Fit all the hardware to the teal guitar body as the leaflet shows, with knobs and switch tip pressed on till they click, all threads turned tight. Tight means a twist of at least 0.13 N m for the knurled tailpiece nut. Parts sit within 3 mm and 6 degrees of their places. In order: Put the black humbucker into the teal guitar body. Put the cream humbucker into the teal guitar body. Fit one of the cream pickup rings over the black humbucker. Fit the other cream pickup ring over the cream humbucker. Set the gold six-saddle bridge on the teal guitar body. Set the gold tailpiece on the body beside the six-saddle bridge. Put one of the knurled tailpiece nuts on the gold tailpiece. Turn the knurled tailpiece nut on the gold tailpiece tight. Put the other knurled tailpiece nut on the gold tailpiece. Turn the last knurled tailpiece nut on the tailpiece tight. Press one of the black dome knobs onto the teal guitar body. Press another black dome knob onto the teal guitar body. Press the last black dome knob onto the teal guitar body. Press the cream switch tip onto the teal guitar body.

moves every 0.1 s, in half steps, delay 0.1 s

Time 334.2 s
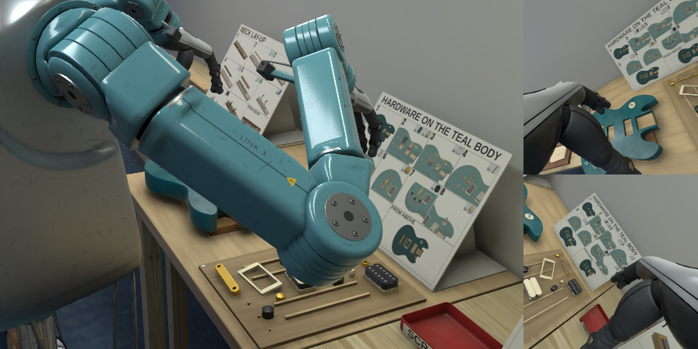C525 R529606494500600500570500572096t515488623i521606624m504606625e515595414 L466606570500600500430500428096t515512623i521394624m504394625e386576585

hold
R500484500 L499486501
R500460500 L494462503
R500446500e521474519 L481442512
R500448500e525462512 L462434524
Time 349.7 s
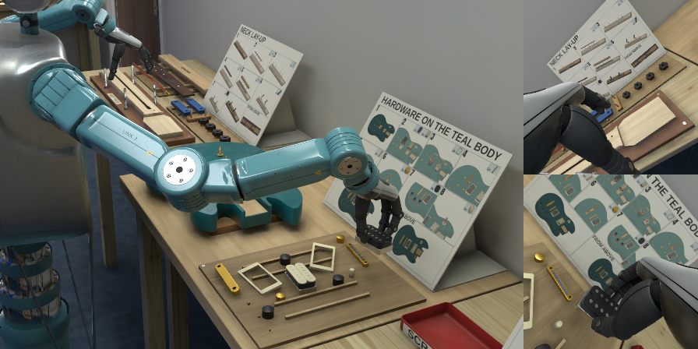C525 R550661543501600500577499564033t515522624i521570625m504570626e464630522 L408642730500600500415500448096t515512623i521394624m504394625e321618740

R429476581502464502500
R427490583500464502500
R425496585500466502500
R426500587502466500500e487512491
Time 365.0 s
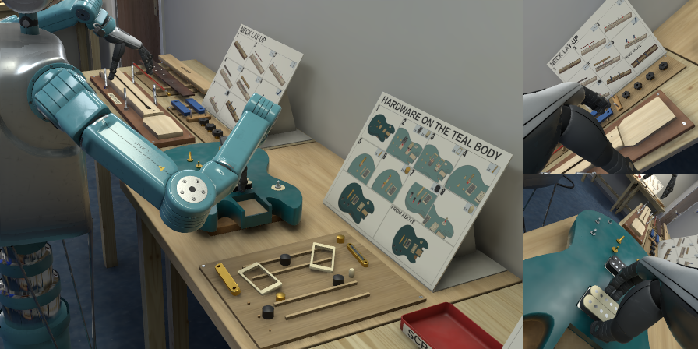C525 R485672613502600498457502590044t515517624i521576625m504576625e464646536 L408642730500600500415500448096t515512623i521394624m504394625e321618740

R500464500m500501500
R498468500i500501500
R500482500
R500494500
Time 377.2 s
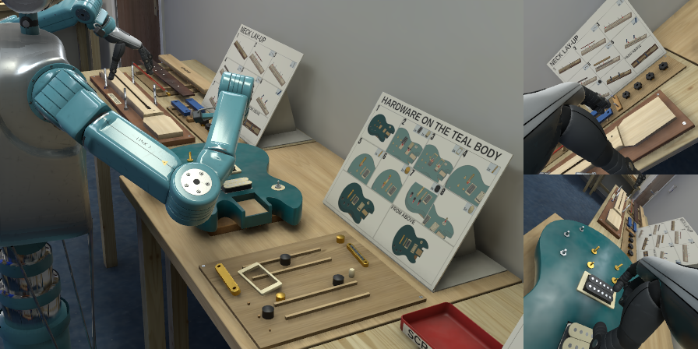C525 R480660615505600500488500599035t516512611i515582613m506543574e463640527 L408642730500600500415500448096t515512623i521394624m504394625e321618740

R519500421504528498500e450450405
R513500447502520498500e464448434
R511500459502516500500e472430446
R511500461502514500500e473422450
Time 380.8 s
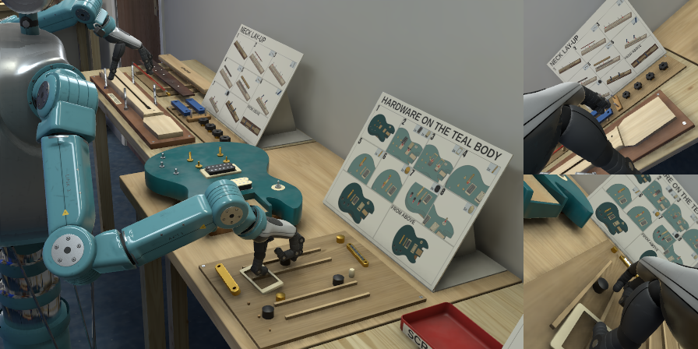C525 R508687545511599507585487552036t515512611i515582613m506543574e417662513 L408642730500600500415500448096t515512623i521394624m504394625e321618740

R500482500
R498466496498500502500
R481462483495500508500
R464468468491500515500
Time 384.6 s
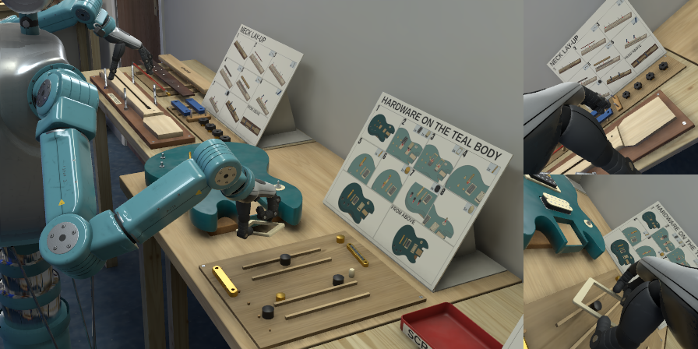C525 R497664551509599505558490581026t516519607i516576608m506544568e422651505 L408642730500600500415500448096t515512623i521394624m504394625e321618740

R479480604494448502500
R479490606494448502500
R479496608496450502500
R479500606496450502500
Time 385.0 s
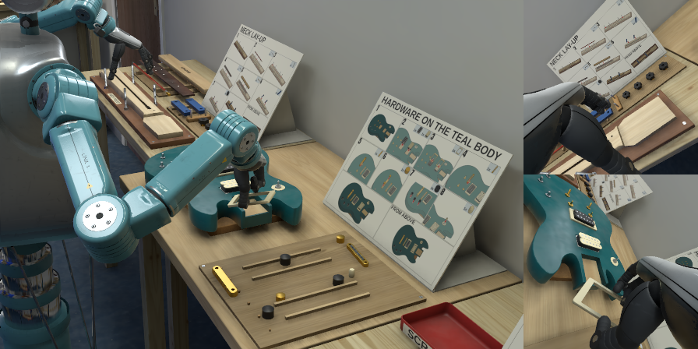C525 R493661574506600503524496597026t516519607i516576608m506543568e438641505 L408642730500600500415500448096t515512623i521394624m504394625e321618740

R482500589498458502500
R485500571500466502500e559444520
R488502563500470502500e552482535
R489502569500468502500e552538565
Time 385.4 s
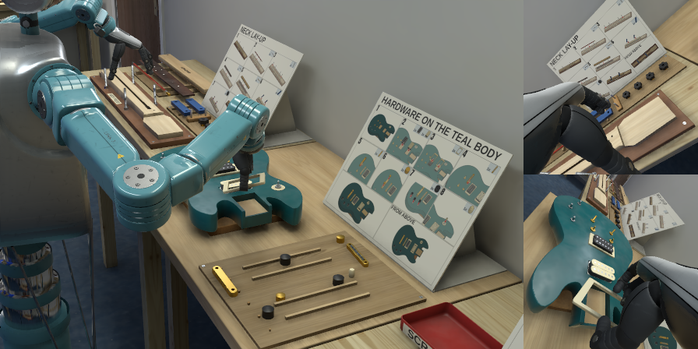C525 R489662590503600501497499600026t516519607i516576608m506543568e452629509 L408642730500600500415500448096t515512623i521394624m504394625e321618740

R485504583498462504500e558568594
R482508591498458504500
R482514585498458502500
R485524569498466500500
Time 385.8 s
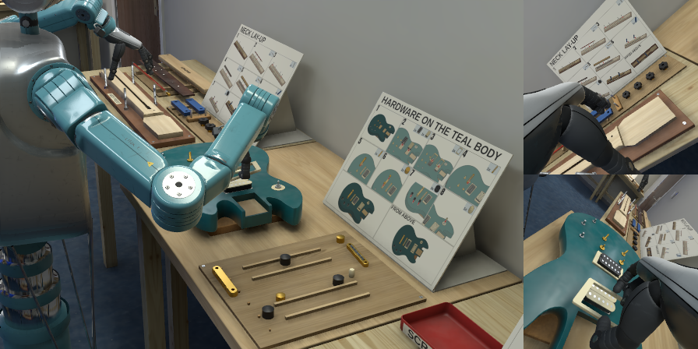C525 R486663608500600500468500595026t516518607i516576608m506543568e464641529 L408643730500600500415500448096t515512623i521394624m504394625e321618740

R493534539500478500500
R499534514500490502500
R498522502500496502500
hold
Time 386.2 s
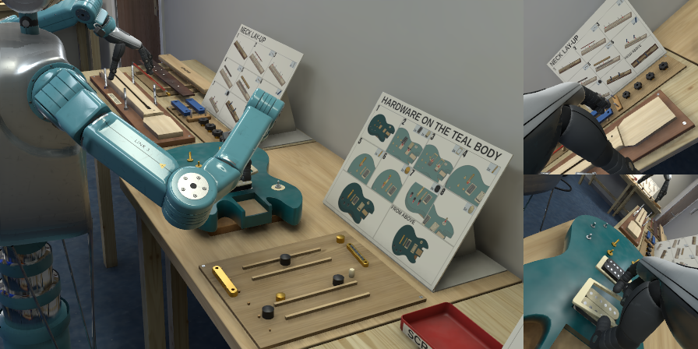C525 R485670613499600500458500591026t516518607i516576608m506543568e465645536 L408642730500600500415500448096t515512623i521394624m504394625e321618740

R500500500
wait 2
R500506498
R500514498502500500500
R500518498
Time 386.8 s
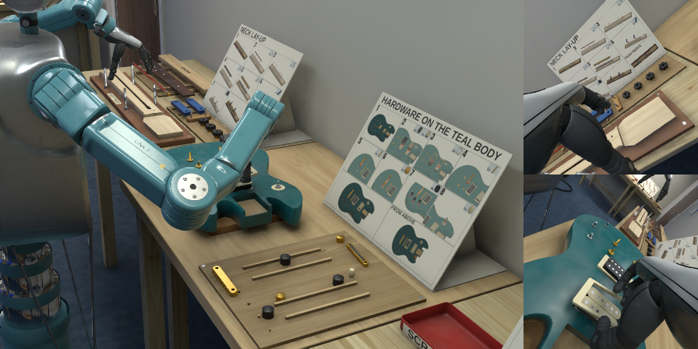C525 R485671613499600500457500591026t516518607i516576608m506543568e464646535 L408642730500600500415500448096t515512623i521394624m504394625e321618740

R500516500
R500510500
hold
hold
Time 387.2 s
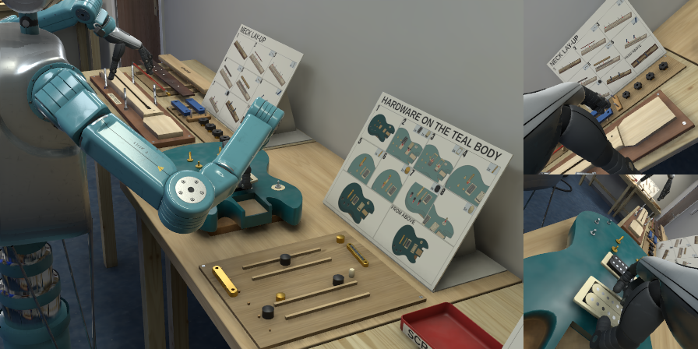C525 R485673613499600501457499590026t516518607i516576608m506543568e464646535 L408642730500600500415500448096t515512623i521394624m504394625e321618740

hold
R500506500
R500512500
R500514500
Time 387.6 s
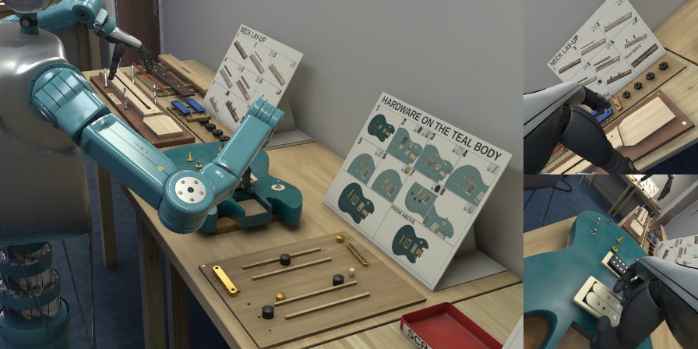C525 R485674613500600501457499591026t516518607i516576608m506543568e463647534 L408642730500600500415500448096t515512623i521394624m504394625e321618740

R500514500
hold
hold
R502502502
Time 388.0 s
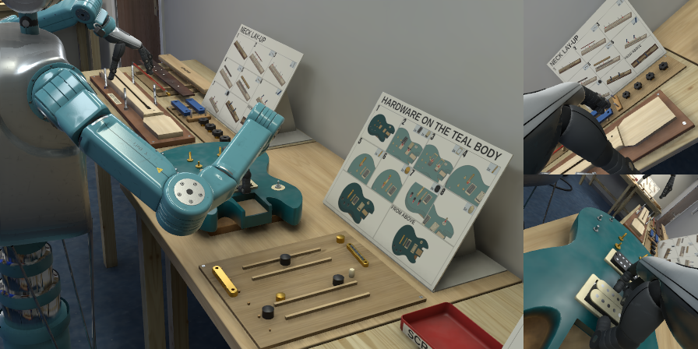C525 R485676613500600501457499591026t516518607i516576607m506543568e463647534 L408642730500600500415500448096t515512623i521394624m504394625e321618740

hold
R502502502
hold
hold
R500506500
R500508500
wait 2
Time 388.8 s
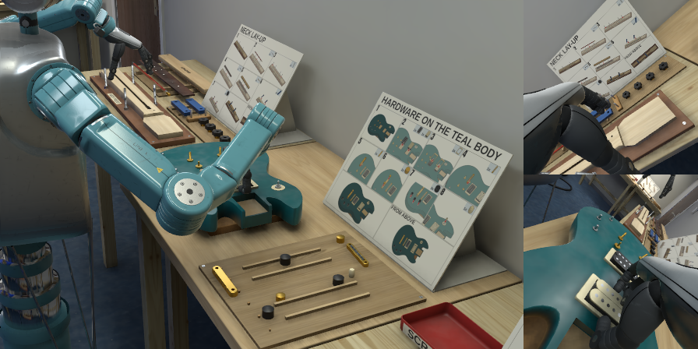C525 R486676613500600501458499591026t516518606i516576607m506543568e463647535 L408642730500600500415500448096t515512623i521394624m504394625e321618740

R500504500500500500500t500501500i500499500
R500500500t500500501i500499500
R500494500t499499500i500501500
R500492500t499498500i500502500
R500494500t499496502i499504503m500500501
Rt499495504i499505505m500500503
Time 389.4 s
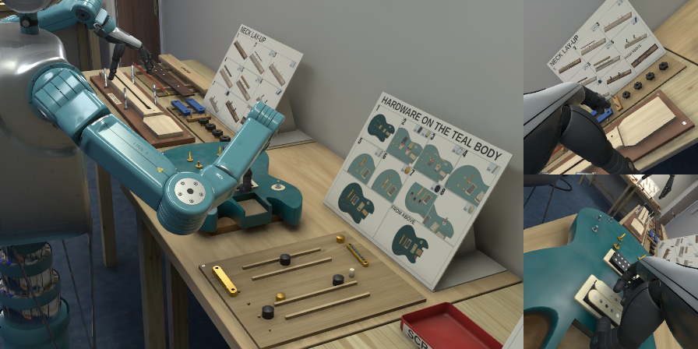C525 R486675613500600501458499591028t516517607i516577607m506543568e463647535 L408642730500600500415500448096t515512623i521394624m504394625e321618740

Ri499504505m500500505
Rt500497503
R500496500m500500503
R500476500
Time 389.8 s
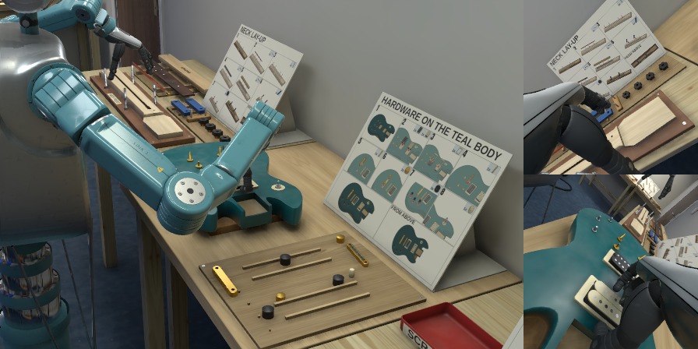C525 R486675613500600501458499591036t515512611i515582613m506543573e463647535 L408642730500600500415500448096t515512623i521394624m504394625e321618740

R500458500m500500501
R502452500
R500458500
R500474500
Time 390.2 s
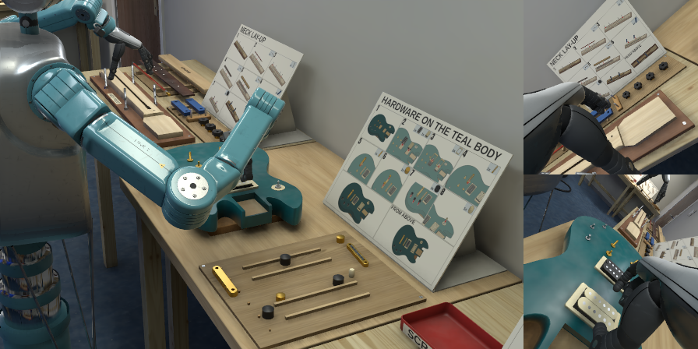C525 R486666613500600501458499591036t515512612i515582613m506543574e466644536 L408642730500600500415500448096t515512623i521394624m504394625e321618740

hold
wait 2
Rt500500501i500501502m500500501
Rt501496506i501506507m500501512
Rt501488511i503515511m499511532
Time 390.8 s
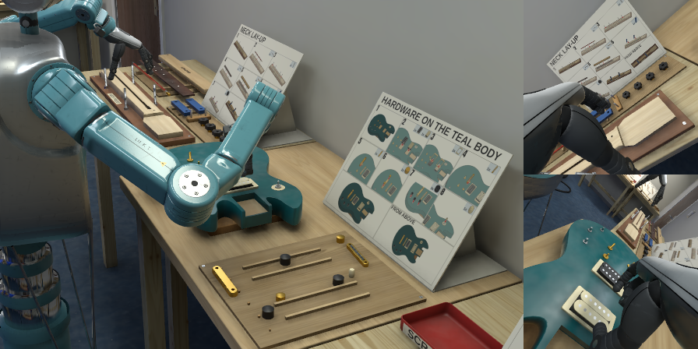C525 R486665613500600501458499591037t515512612i515583614m506543575e466643536 L408642730500600500415500448096t515512623i521394624m504394625e321618740

Rt500481510i505520509m499540546
Rt499481505i507515504m501559537
Rt500488501i506507501m501545519
Ri504502500m501526503
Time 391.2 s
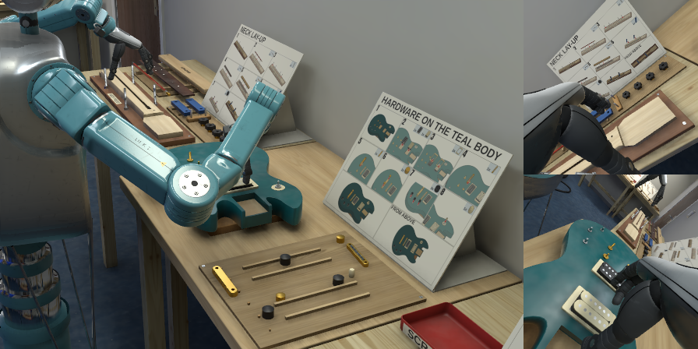C525 R486665613500600501458499591090t515491623i521604624m506588625e466643536 L408642730500600500415500448096t515512623i521394624m504394625e321618740

Rt500498500i502501500m500512500
hold
hold
R504480498500504500500t500506502i500498501m500498500
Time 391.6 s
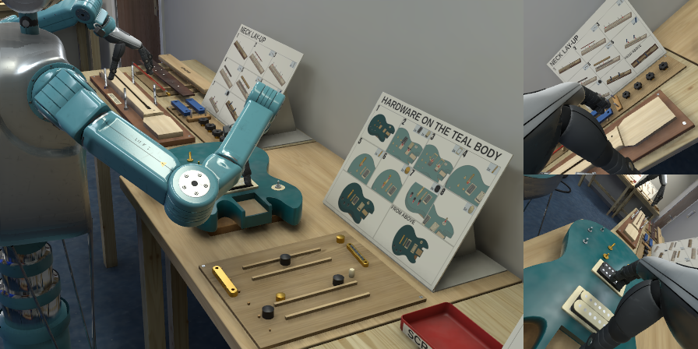C525 R486665613500600501458499591096t516488623i524606624m506605625e466643536 L408642730500600500415500448096t515512623i521394624m504394625e321618740

R513464489500510500500t500511501i500493501m500492500
R540472469500528500500t500511501i500488501m500488500
R565490450500544500500t499511500i500490500m500488500
R578500437500552500500t499510500i500494499m500488500
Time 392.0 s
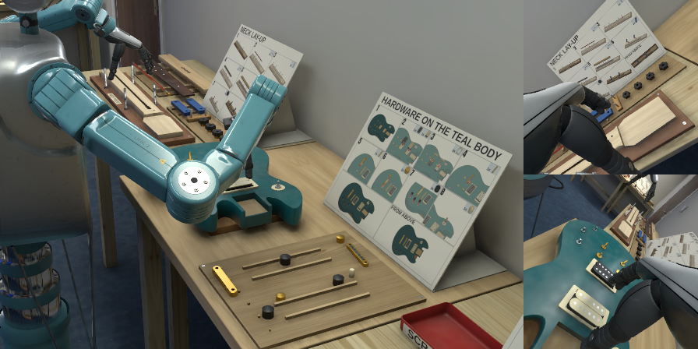C525 R492660608500600501471499596082t516499625i524595627m506597625e465640531 L408642730500600500415500448096t515512623i521394624m504394625e321618740

R582502434500556500500t500511500i500493499m500488500
R584500434500556500500t500512500i500489500m500488500
R582500434500556500500t500511500i500489500m500488500
R582500434498556500500t500510500i500489500m500488500
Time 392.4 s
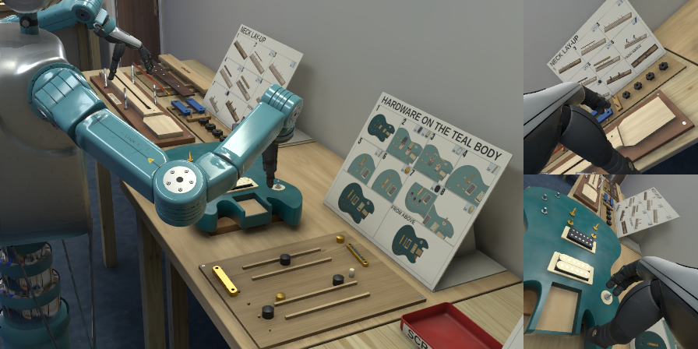C525 R509660594499600501511499599057t515512625i524585626m506582625e461635521 L408642730500600500415500448096t515512623i521394624m504394625e321618740

R582500436498556500500t500509500i500488500m500488500
R584500436498556498500t500509500i500488500m500493500
R582500434498556498500t500508500i500494500m500495500
R582500434500556498500t500504500i500494500m500496500
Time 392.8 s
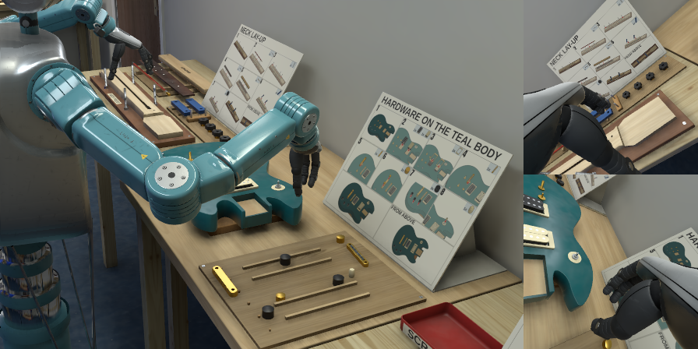C525 R524660581499600500546500589035t515522625i524572626m506570625e460632519 L408642730500600500415500448096t515512623i521394624m504394625e321618740

R582504436500556498500t500501500i500498500m500498500
R580516439500556500500t500503499i500495499m500497499
R575532445498554500500t500502500i500499500m501499500
R555550458498550498500t500501500
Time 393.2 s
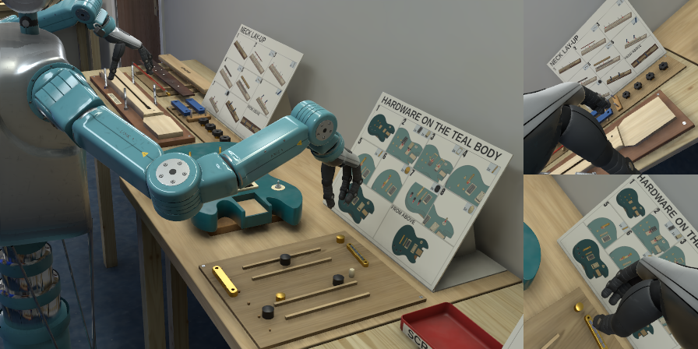C525 R543662565499600501581500558025t515527624i524566625m506566625e462632521 L408642730500600500415500448096t515512623i521394624m504394625e321618740

R536560474498542498500
R517558487498530498500
R506548498500518498500
R500528502500508500500
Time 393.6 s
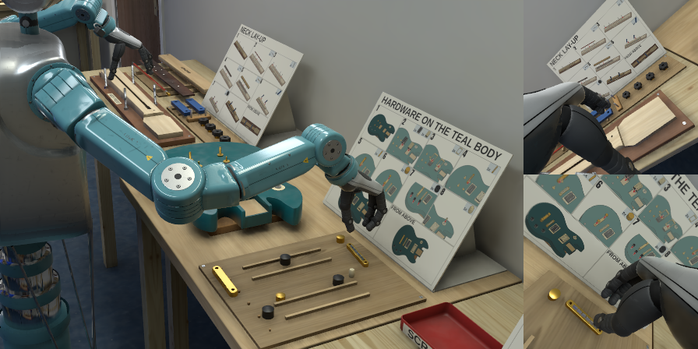C525 R550673560500600500594500534024t515527625i524567626m507566625e462636523 L408642730500600500415500448096t515512623i521394624m504394625e321618740

hold
hold
hold
R498516500498502498500
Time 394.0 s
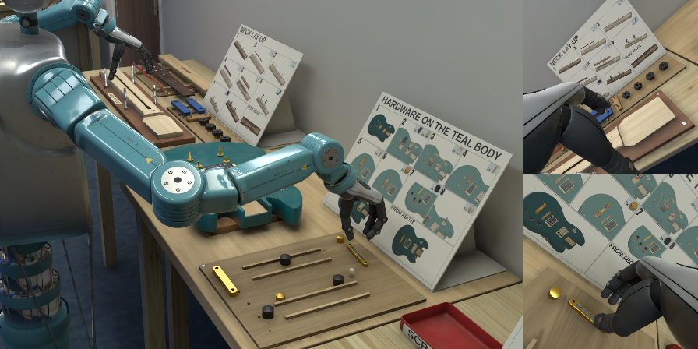C525 R550675560500600500595500532024t515527625i524567626m507566625e462637523 L408642730500600500415500448096t515512623i521394624m504394625e321618740

R498530500
R500540500
R500542500
R500536500
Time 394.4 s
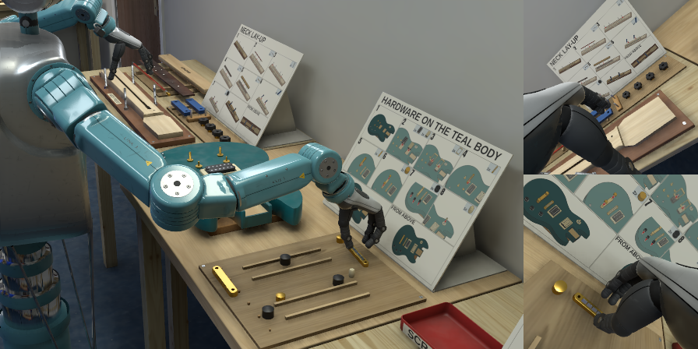C525 R549682560500600500595500531024t515527625i524567626m507566625e461638523 L408642730500600500415500448096t515512623i521394624m504394625e321618740

R500526500
R500514500
hold
hold
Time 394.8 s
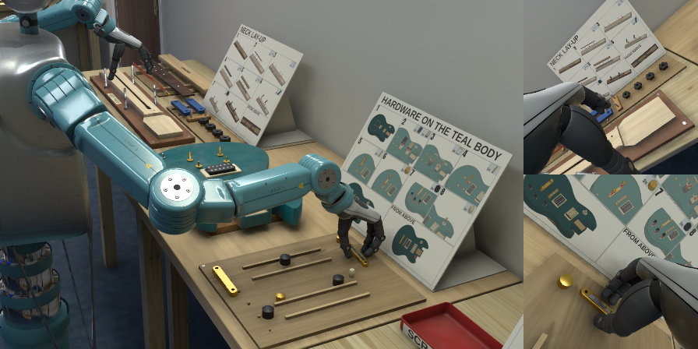C525 R549686560500600500595500531024t515527625i524567626m507566625e460641524 L408642730500600500415500448096t515512623i521394624m504394625e321618740

Rt500505500i500494500m500495500
hold
Rt500506500i500493500m500494500
Rt500506500i500493500m500494500
Rt500506500i500494500m500494500
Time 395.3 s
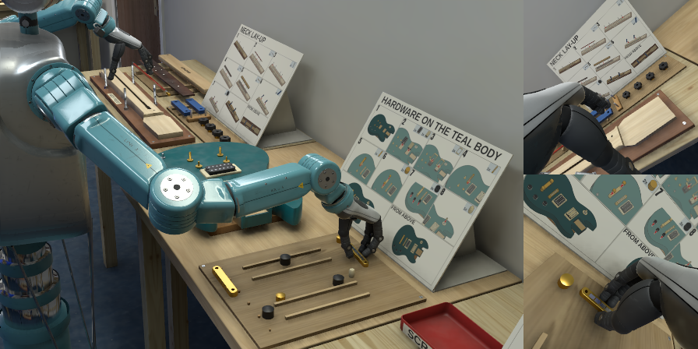C525 R549686560500600500595500531014t515531625i524559626m507560626e460640524 L408642730500600500415500448096t515512623i521394624m504394625e321618740

Rt500507499i500493499m500494499
Rt500504499i500497499m499499499
Rt501510497i499496498m499497498
Rt501516495i498494497m499495497
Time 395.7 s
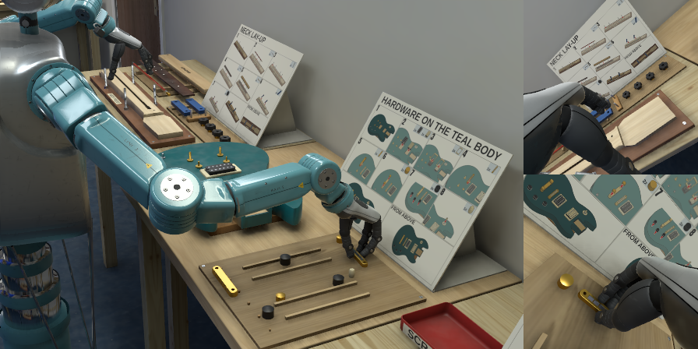C525 R549686560500600500595500531010t515532625i524556626m506557625e460640524 L408642730500600500415500448096t515512623i521394624m504394625e321618740

Rt502519494i498492497m499492497
R500490500t502518494
R500464500i498491497
R498436504500492500500m500492496
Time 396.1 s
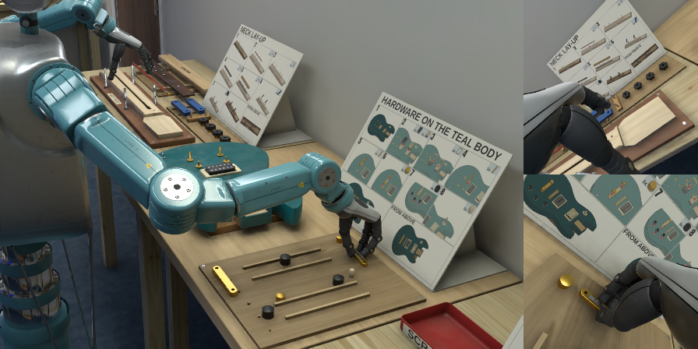C525 R549683560500600500595500531008t515534625i524557626m506557626e461639523 L408642730500600500415500448096t515512623i521394624m504394625e321618740

R491416511500478500500
R478414524500468500500
R460424539500462500500
R445442554500462500500
